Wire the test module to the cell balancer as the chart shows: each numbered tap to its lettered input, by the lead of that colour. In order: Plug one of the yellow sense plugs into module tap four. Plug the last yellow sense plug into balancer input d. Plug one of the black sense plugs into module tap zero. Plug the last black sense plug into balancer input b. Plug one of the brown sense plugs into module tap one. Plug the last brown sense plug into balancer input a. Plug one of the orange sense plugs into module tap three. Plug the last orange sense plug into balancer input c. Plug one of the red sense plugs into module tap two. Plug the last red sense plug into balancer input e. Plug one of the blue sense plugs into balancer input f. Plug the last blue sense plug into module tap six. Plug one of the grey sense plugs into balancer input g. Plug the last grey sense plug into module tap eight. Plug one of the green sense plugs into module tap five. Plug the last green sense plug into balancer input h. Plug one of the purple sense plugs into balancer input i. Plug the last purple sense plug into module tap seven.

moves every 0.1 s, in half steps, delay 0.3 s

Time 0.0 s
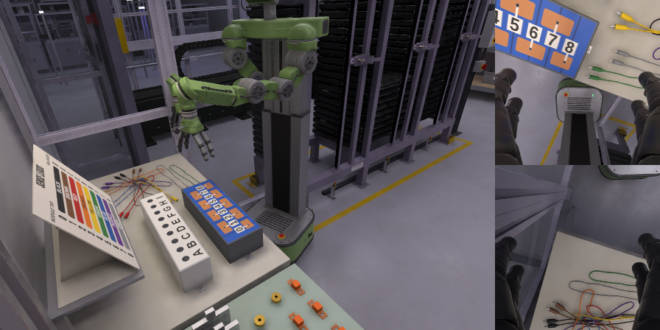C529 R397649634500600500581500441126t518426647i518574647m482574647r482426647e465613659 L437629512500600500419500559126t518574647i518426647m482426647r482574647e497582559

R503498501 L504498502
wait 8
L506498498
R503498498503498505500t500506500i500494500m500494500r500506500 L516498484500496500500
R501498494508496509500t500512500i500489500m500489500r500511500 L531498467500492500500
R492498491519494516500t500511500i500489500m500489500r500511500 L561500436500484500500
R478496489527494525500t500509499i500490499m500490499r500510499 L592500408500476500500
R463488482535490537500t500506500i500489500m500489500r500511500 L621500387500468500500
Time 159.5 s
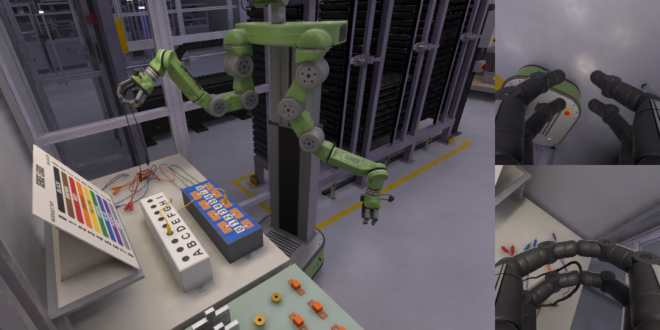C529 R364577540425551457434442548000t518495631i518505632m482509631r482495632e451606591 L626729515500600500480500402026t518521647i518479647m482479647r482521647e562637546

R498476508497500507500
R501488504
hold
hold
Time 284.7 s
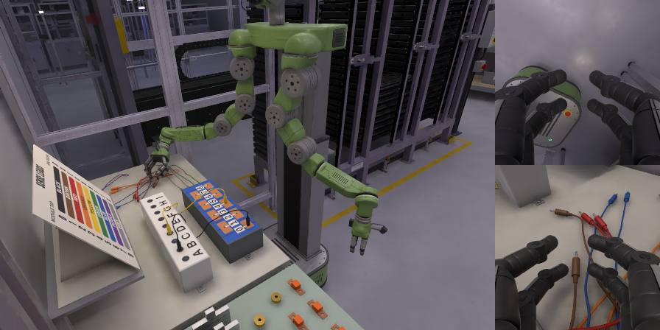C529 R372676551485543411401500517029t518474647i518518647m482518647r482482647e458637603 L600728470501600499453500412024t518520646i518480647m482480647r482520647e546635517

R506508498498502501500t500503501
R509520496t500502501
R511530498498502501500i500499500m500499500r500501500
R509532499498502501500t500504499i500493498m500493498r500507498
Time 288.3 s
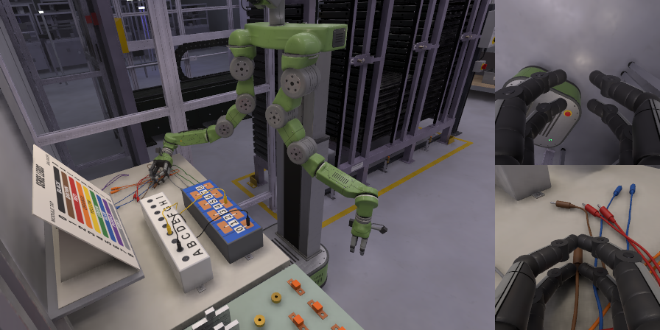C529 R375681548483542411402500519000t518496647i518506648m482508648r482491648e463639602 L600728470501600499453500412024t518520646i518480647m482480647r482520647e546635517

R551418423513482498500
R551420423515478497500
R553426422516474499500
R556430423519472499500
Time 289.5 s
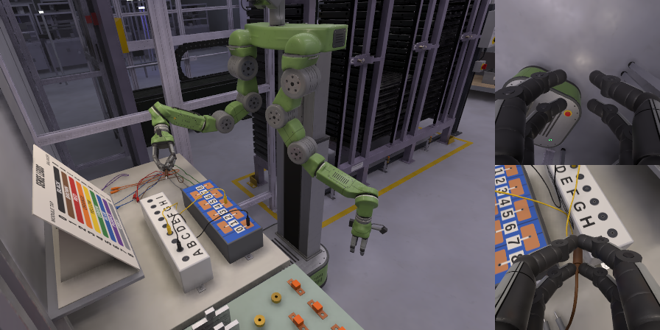C529 R407640504517569429403499475000t518496647i518506648m482508648r482491648e458625585 L600728470501600499453500412024t518520646i518480647m482480647r482520647e546635517

R562458428518462512500
R563464430518460512500
R564468431517458515500
R566474433516458516500
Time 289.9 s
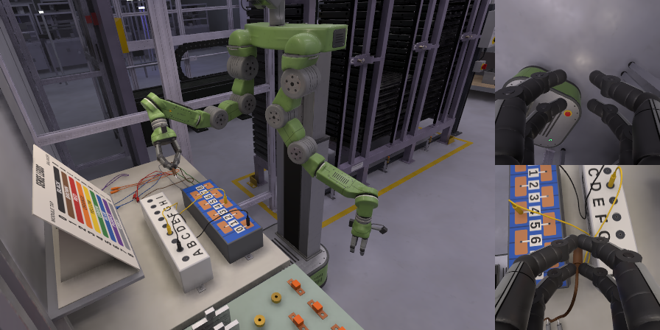C529 R420630489530579447413499450000t518496647i518506648m482508648r482491648e453613570 L600728470501600499453500412024t518520646i518480647m482480647r482520647e546635517

R564480434514458517500
R565486436514458520500
R564492439512456521500
R564498439510454522500
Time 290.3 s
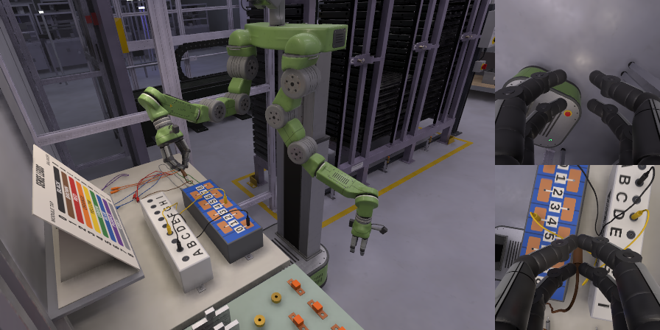C529 R433624475534588467432499427000t518496647i518506648m482508648r482491648e453599553 L600728470501600499453500412024t518520646i518480647m482480647r482520647e546635517

R564500441506452523500e541452433
R563502444504452524500
R561502448503450525500
R559506452501448526500
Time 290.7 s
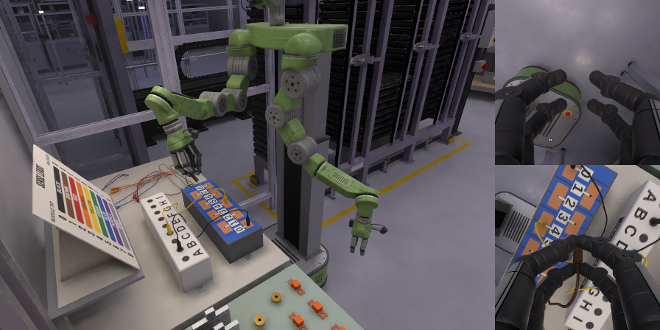C529 R446623461529595487459500409000t518496647i518506648m482508648r482491648e458587536 L600728470501600499453500412024t518520646i518480647m482480647r482520647e546635517

R557510456498446528500
R555518460495444528500
R548524467493442529500
R540530477489442530500e532516493 Le498510501
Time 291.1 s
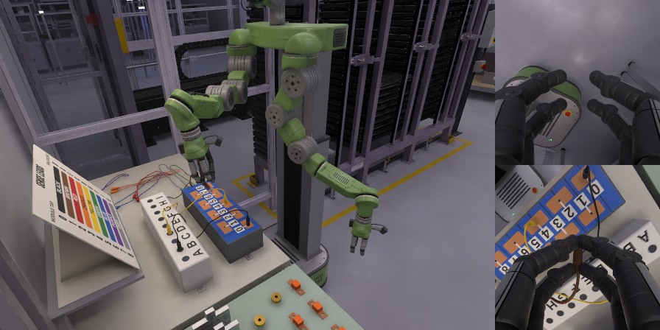C529 R459624450515599500495500400000t518496647i518506648m482508648r482491648e468578524 L600728470501600499453500412024t518520646i518480647m482480647r482520647e547635517

R531536488486442529500
R522544500483442529500
R515552507479444526500
R511554509477446526500
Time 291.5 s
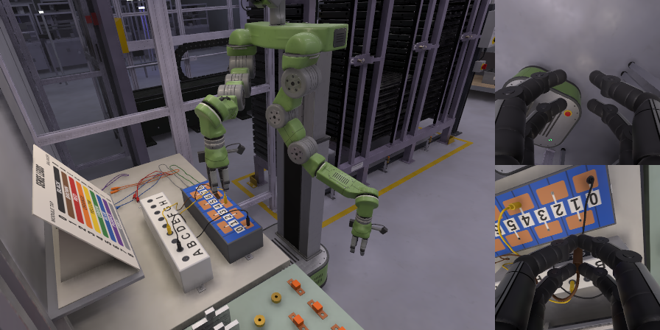C529 R469629442493600497540500409000t518496647i518506648m482508648r482491648e482581521 L600728470500600499453500412024t518520646i518480647m482480647r482520647e546636517

R506556508477452523500
R503554505479460519500
R502544503486474512500
R501532502492486506500
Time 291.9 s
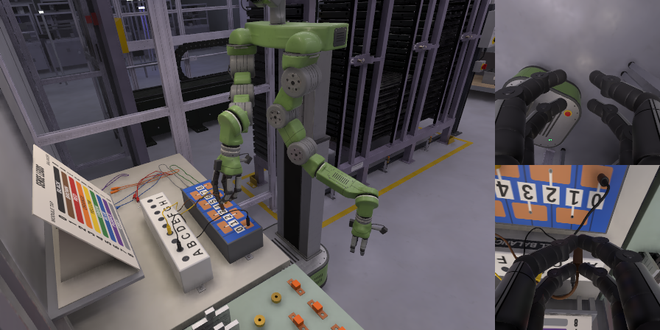C529 R472638441480596480570499428000t518496647i518506648m482508648r482491648e486600528 L600728470501600499453500412024t518520646i518480647m482480647r482520647e546636517

hold
R499506503
hold
hold
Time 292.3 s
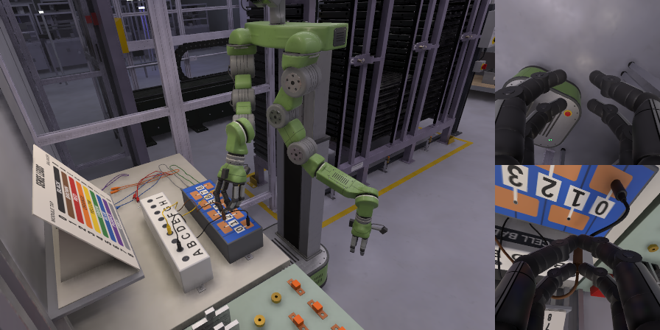C529 R472647441477591466583500445000t518496647i518506648m482508648r482491648e487613536 L600728470501600499453500412024t518520646i518480647m482480647r482520647e546636517

hold
hold
hold
hold
Re499520496
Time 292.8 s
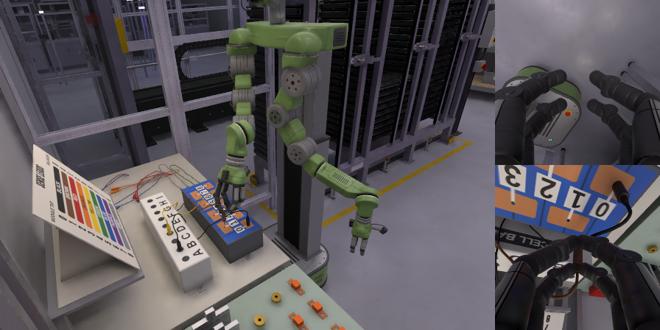C529 R472648441477591465583500445000t518496647i518506648m482508648r482491648e487614537 L600728470501600499453500412024t518520646i518480647m482480647r482520647e546636517

Re499520496
Re499520496
Re499520496
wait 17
R499508506498500501500
R500520507
R500528507
R500528507
R499520516
R495508528
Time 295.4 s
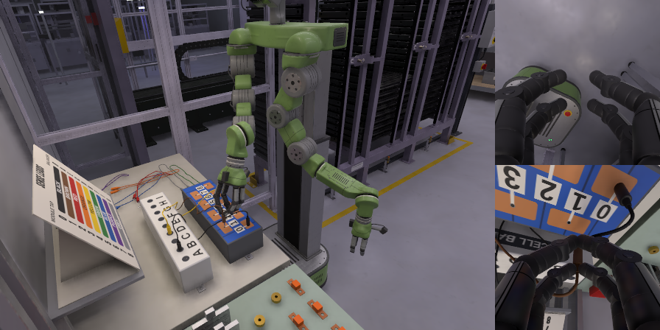C529 R472651442477591465583500445000t518496647i518506648m482508648r482491648e487616538 L600728470501600499453500412024t518520646i518480647m482480647r482520647e546636517

R492500535
R491498533
R497498517
R501498497
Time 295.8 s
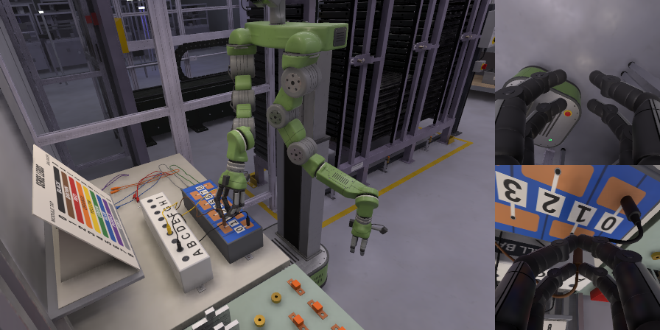C529 R471655445477591465583500445000t518496647i518506648m482508648r482491648e487620542 L600728470500600499453500412024t518520646i518480647m482480647r482520647e546636517

R505500489
R504502492
R502506499
R499510503
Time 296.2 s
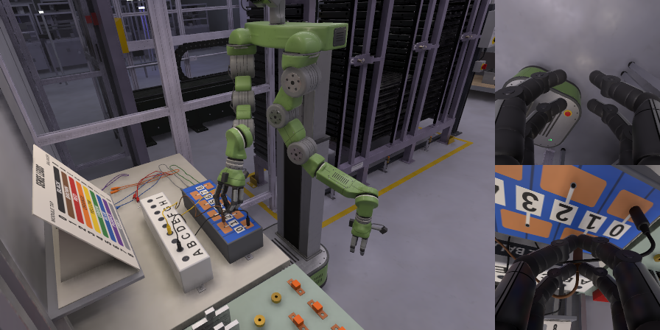C529 R471655447477591465583500445000t518496647i518506648m482508648r482491648e487621543 L600728470501600499453500412024t518520646i518480647m482480647r482520647e546636517

R501512504
R501510504
R501508504
R499506503
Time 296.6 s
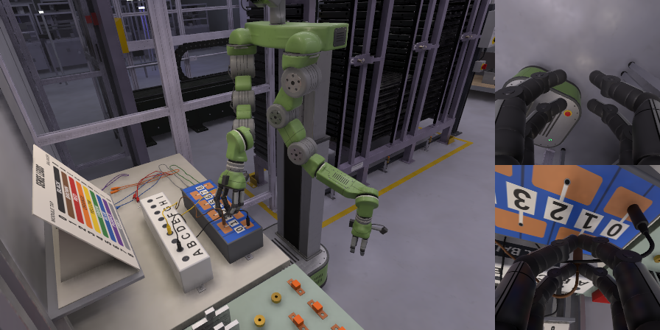C529 R471656446477591465583500445000t518496647i518506648m482508648r482491648e487621543 L600728470500600499453500412024t518520646i518480647m482480647r482520647e546636517

hold
hold
hold
R499512503t500514493i500478489m500478489r500522489
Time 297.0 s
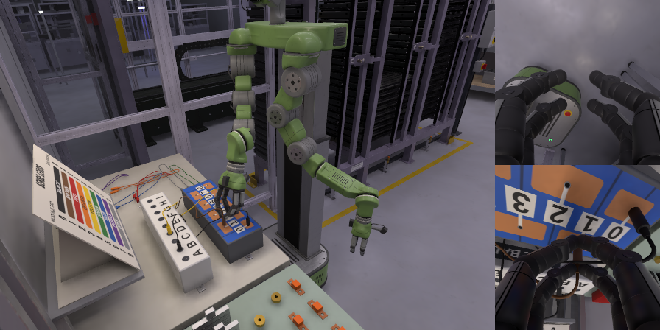C529 R471657446477590464583500445000t518496647i518506648m482508648r482491648e487621543 L600728470500600499453500412024t518520646i518480647m482480647r482520647e546636517

R499518503t500517491i500474485m500474486r500527486
R499524503m500473486
R501524504t500518491i500473485
R501530504m500473486r500527486
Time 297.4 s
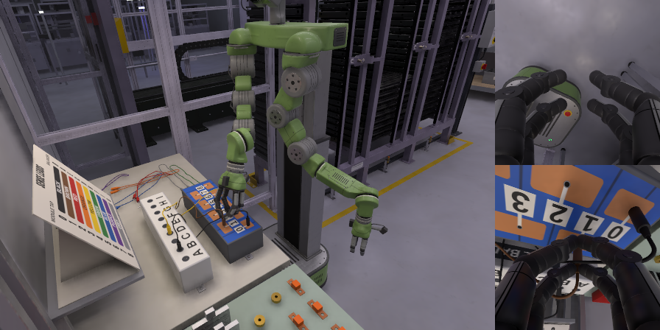C529 R471658446477591464583500445000t518496647i518506648m482508648r482491648e487621543 L600728470500600499453500412024t518520646i518480647m482480647r482520647e546636517

R499536506
R498530504t500517491
R499528506t500517490r500527486
hold
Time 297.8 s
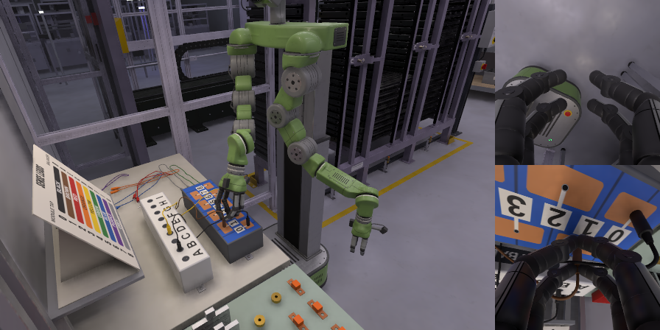C529 R471660446476590463583499445000t518496647i518506648m482508647r482491647e487622543 L600728470500600499453500412024t518520646i518480647m482480647r482520647e546636517

hold
hold
hold
hold
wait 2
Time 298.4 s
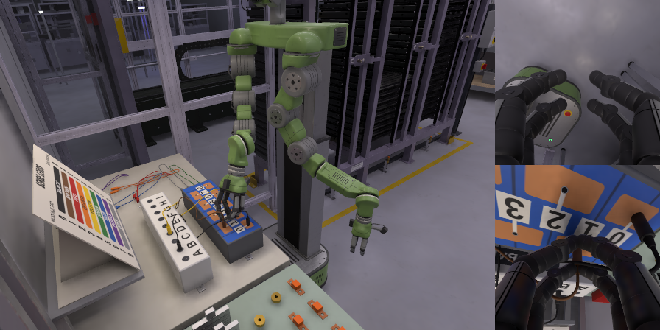C529 R471660446476589462583499445000t518496647i518506648m482508647r482491647e487622544 L600728470500600499453500412024t518520646i518480647m482480647r482520647e546636517

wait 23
R499520506i500474485
R499512506t500511494i500481489m500480490r500520490
R499506503t500499498i500496496m500495496r500506496
R499498503t500490500i500508499m500506499r500495499
R504486502t500490500i500510500m500508500r500493500
R509470499502502499500m500508500r500492500
R516448491503508498500m500505500r500495500
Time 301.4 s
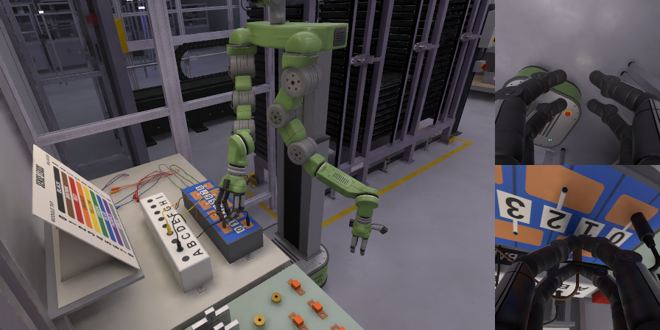C529 R471660446476590464583500445000t518494647i518506647m482508647r482491647e487622543 L600728470500600499453500412024t518520646i518480647m482480647r482520647e546636517

R520432484507518495500m500501500r500499500
R513428476510536490500
R502436474514552485500
R487448485516558481500
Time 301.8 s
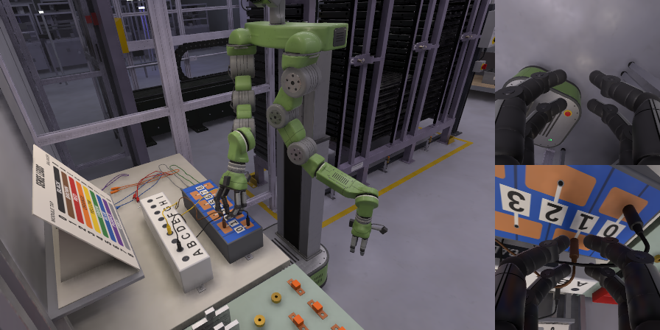C529 R473653444476591467581500442015t518485647i518515647m482517647r482483647e488615538 L600728470501600499453500412024t518520646i518480647m482480647r482520647e546636517

R476454497515560480500
R466462507513562476500
R460466513509562474500
R453470520506562474500
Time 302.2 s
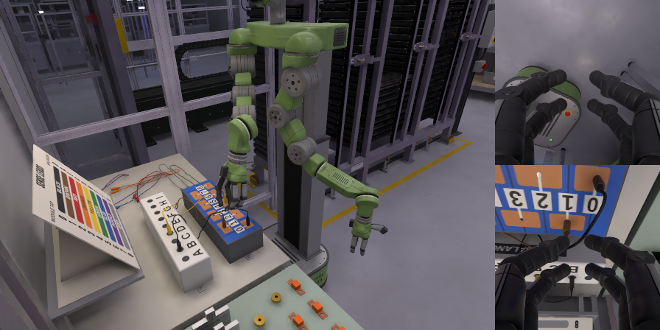C529 R474642440477596483560500420015t518485647i518515647m482516647r482484647e488598527 L600728470500600499453500412024t518520646i518480647m482480647r482520647e546636517

R448476524505560475500e448450495
R445480526502560474500e443474503
R442482528499560474500e444488514 Le503500498
R439486532495560475500
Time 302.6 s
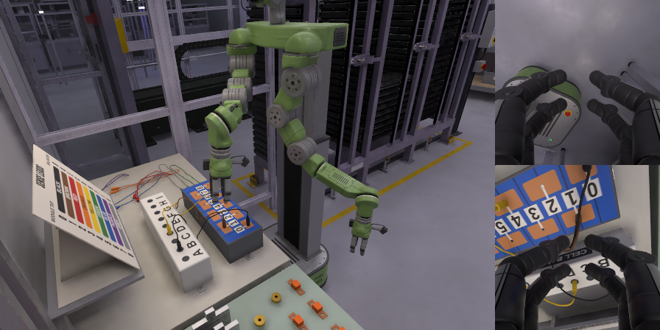C529 R466635442490599498519500402015t518485647i518515647m482516647r482484647e480580521 L600728470500600499453500412024t518520646i518480647m482480647r482520647e546636517

R439490535493558476500
R436494537491558477500
R432494539490558478500
R434498541488556479500
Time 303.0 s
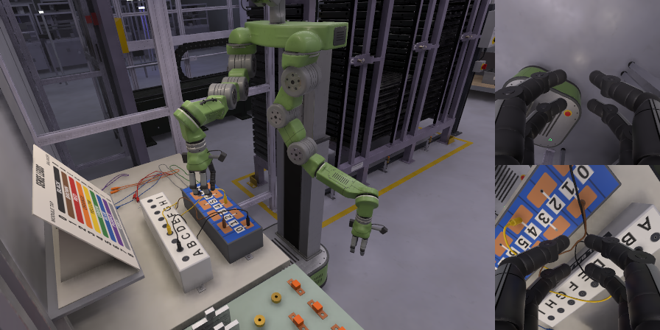C529 R453631448509600496470499405015t518485647i518516647m482516647r482484647e466578526 L600728470500600499453500412024t518520646i518480647m482480647r482520647e546636517

R434498541486556480500
R431498545483556483500
R429500549481556484500
R431502552479556488500
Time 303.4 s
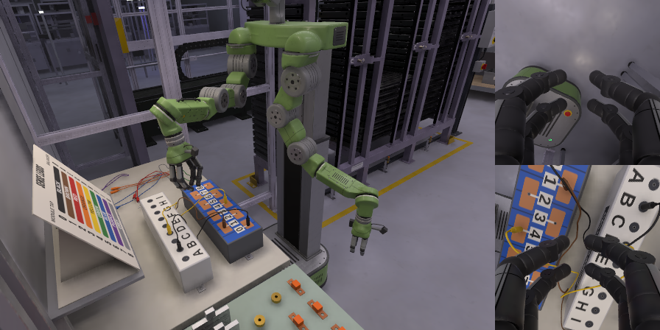C529 R439630455520596482434500425015t518485647i518516647m482516647r482484647e457585538 L600728470501600499453500412024t518520646i518480647m482480647r482520647e546636517

R430506553479556490500
R429510556479556490500
R429512559478556493500e507562573
R428516562478556496500e514566573 Le497506502
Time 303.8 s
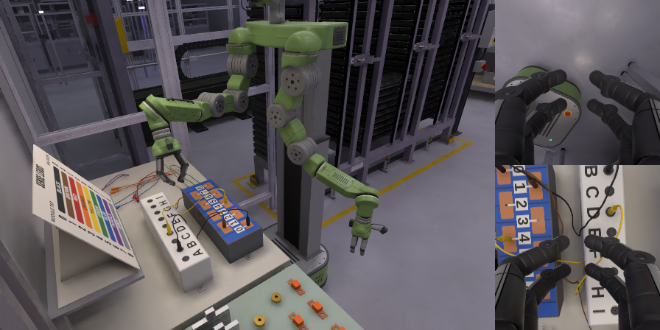C529 R426630463519591463412500453015t518485647i518516647m482516647r482484647e454593549 L600728470501600499453500412024t518520646i518480647m482480647r482520647e546636517

R428520564477554499500
R427520567477554501500
R428526572476554504500
R427530577477554506500
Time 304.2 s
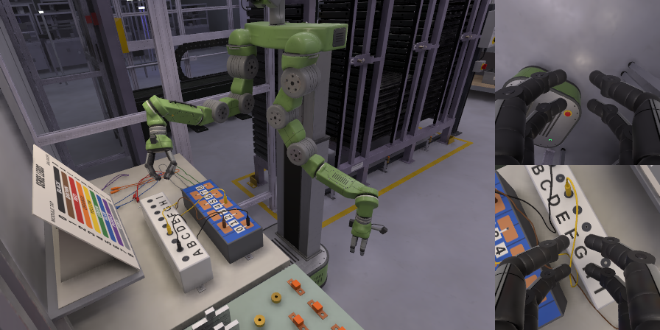C529 R411633474505583444400500492015t518485647i518516647m482516647r482484647e456606565 L600728470500600499453500412024t518520646i518480647m482480647r482520647e546637517

R426536580478552508500
R426542583482546510500
R428548589487540509500
R435546586492526506500
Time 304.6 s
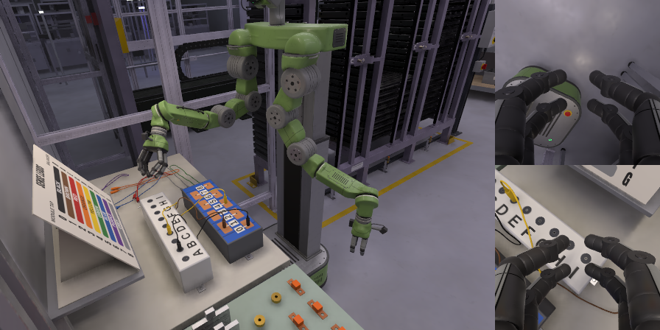C529 R395638488479572434405501531015t518484647i518516647m482516647r482484647e462617579 L600728470501600499453500412024t518520646i518480647m482480647r482520647e546636517

R447544578496514505500
R464534554
R481524532
R491512516
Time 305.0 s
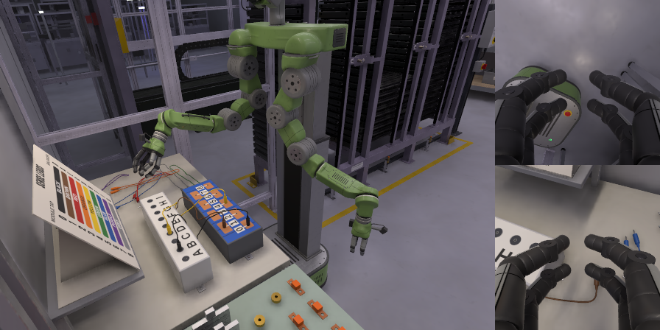C529 R378647508457563436417501556015t518484647i518516647m482516647r482484647e468625589 L600728470500600499453500412024t518520646i518480647m482480647r482520647e546636517

hold
hold
hold
hold
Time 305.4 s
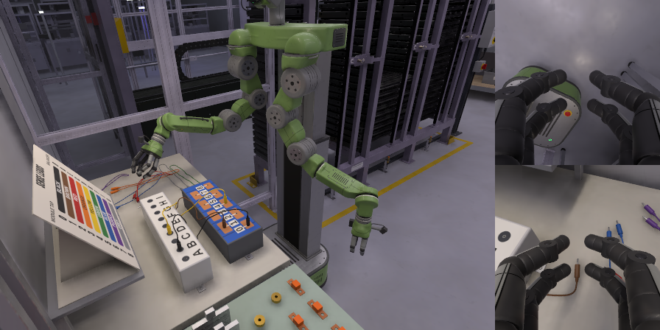C529 R374652514456563436418500557015t518484647i518516647m482516647r482484647e468626591 L600728470501600499453500412024t518520646i518480647m482480647r482520647e546636517

hold
R503500501
hold
hold
hold
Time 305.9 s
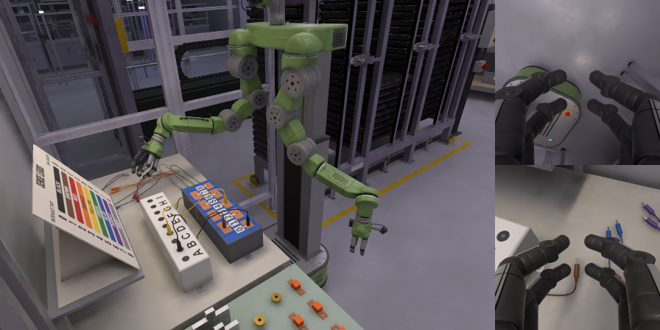C529 R374652514455563436418500557015t518484647i518516647m482516647r482484647e468626591 L600728470501600499453500412024t518520646i518480647m482480647r482520647e546636517

B501504502
B503514507
B506528515
R504498492 B509541522
B511550527
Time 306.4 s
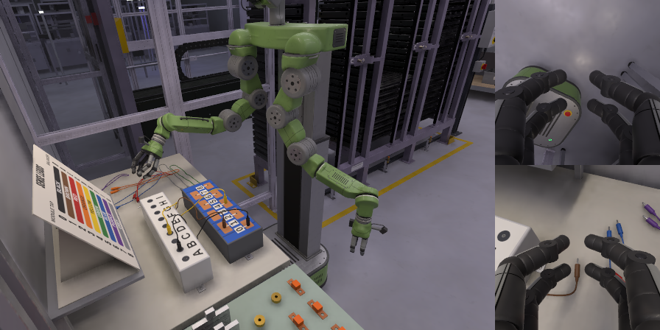C529 R374652513456563436418500557015t518484647i518516647m482516647r482484647e469626588 L601728470501600499453500412024t518520646i518480647m482480647r482520647e547636515

B512553529
B511551528
B509543523
B506531517
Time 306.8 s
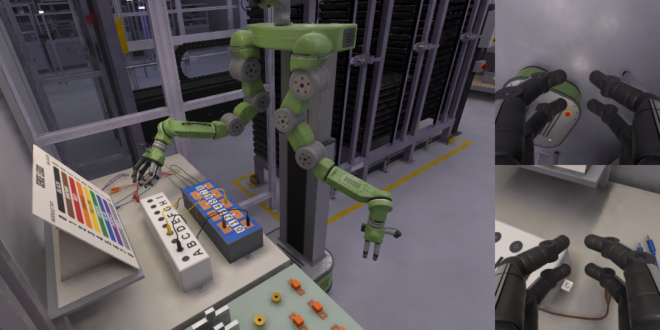C529 R385652486460563433414500551015t518484647i518516647m482516647r482484647e475626565 L614728458501600499459500409024t518520646i518480647m482480647r482520647e559637498

B503516509
hold
hold
hold
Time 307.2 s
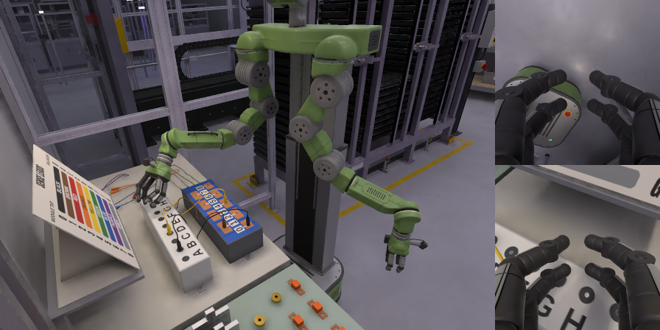C529 R397652462464563432411499546015t518484647i518516647m482516647r482484647e480626551 L627729447500600500464500407024t518520646i518480647m482480647r482520647e567636488

hold
R505498494500500500500
hold
hold
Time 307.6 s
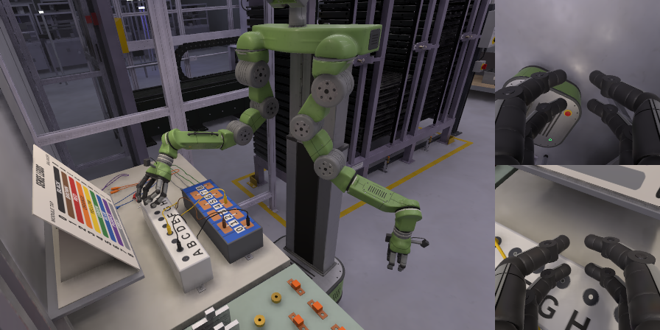C529 R397652462464563431411500546015t518484647i518516647m482516647r482484647e481626550 L627728448501600499465499406024t518520646i518480647m482480647r482520647e568636488

hold
hold
R493498515t500499500i500501500m500501500
R488498528497500502500
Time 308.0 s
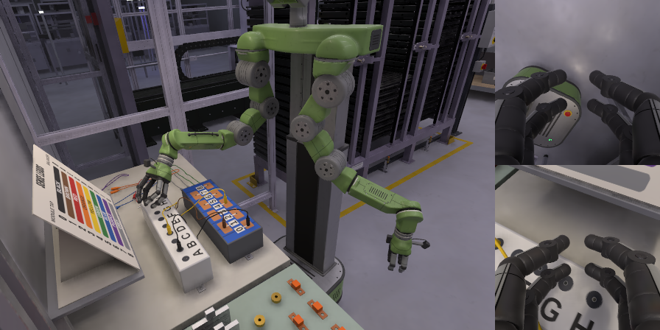C529 R398652461464563431411500546015t518484647i518516647m482516647r482484647e481626550 L628728447501600500465500406024t518520646i518480647m482480647r482520647e568636487

R476500553492502503500
R466500577487504506500
R454500599484506509500
R451504612482508510500
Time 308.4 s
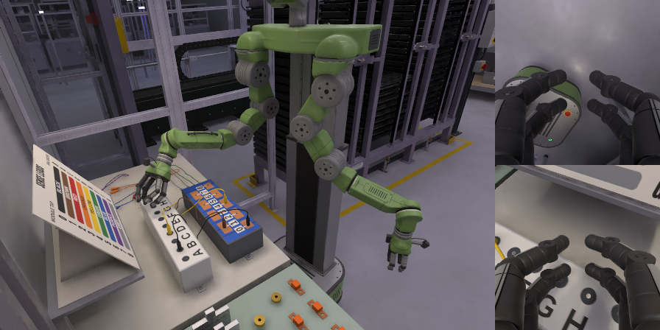C529 R396652465464562430411500546017t518484647i518516647m482517647r482484647e482627552 L628728447501600499465500406024t518520646i518480647m482480647r482520647e568636487

R449520613482508510500
R452540606485506510500
R456562598488504508500
R458574590492504506500
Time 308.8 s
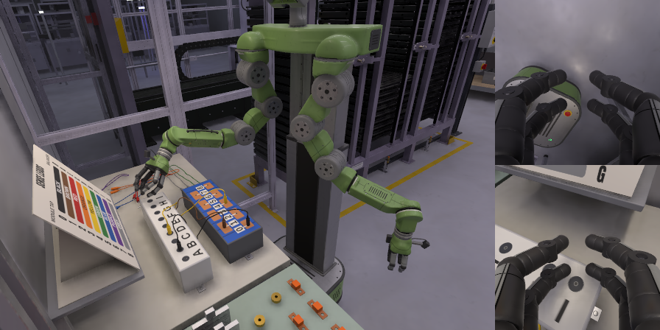C529 R388652482458553426413500549017t518484647i518516647m482517647r482484647e484630557 L628728447501600499465500406024t518520646i518480647m482480647r482520647e568636487

R465578575495504503500
R473574563
R484558540
R493538522500500500500
